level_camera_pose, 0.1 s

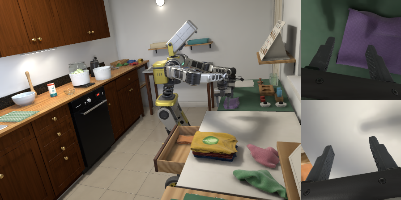R 439 604 1523, 0 100 1, 94 0 -35, 60. L 619 665 1871, -2 100 -3, -35 -4 -94, 53. Base. Camera 1501, -4 31 95, 99 14 0
R610651631500600501594500465060 L655666718498600497465496406053 B500500500

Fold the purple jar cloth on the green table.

R609651630500600501594500465060 L655667718498600497465496407053
